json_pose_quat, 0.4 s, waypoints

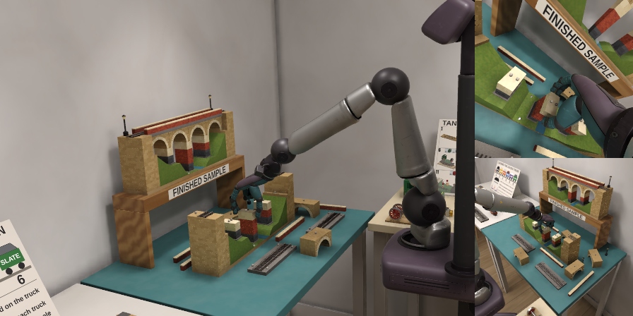R 572 84 103, 8 -1 -100, 100 -4 8, 59, tips 15 9 125, 24 83 126, 6 82 125, -10 41 57, -22 41 52. Camera -161 1477 643, 46 -86 -23, -88 -46 -6
{"arm": {"position": [0.572, 0.084, 0.103], "rotation": [0.032, 0.722, 0.691, 0.024], "gripper": 0.059, "thumb": [0.015, 0.009, 0.125], "index": [0.024, 0.083, 0.126], "middle": [0.006, 0.082, 0.125], "ring": [-0.010, 0.041, 0.057], "little": [-0.022, 0.041, 0.052]}}

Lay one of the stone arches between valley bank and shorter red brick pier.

{"arm": {"position": [0.586, 0.056, 0.147], "rotation": [0.026, 0.752, 0.658, 0.019], "gripper": 0.064, "thumb": [0.015, 0.008, 0.124], "index": [0.024, 0.086, 0.126], "middle": [0.006, 0.085, 0.125], "ring": [-0.010, 0.040, 0.063], "little": [-0.022, 0.040, 0.057]}}
